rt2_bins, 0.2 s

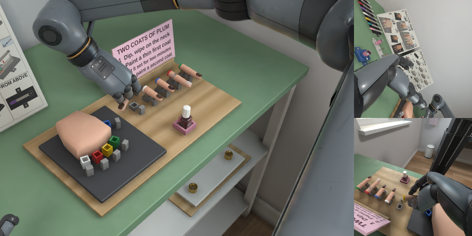R 538 -304 101, 4 -48 -88, -98 15 -13, 1, tips 16 35 123, 25 60 124, 6 45 64, -13 42 57. L 442 168 267, 48 -86 15, -86 -43 28, 96, tips 17 13 122, 29 -106 123, 6 -107 125, -18 -107 121. Base. Camera 133 280 702, 31 -65 -69, -87 -49 8

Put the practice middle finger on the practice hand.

0 122 137 130 130 129 155 255 128 128 128 128 128 128 128 128 128 128 128 128 128 128 128 128 128 128 0 128 128 128 128 128 128 128 128 128 128 128 128 128 128 128
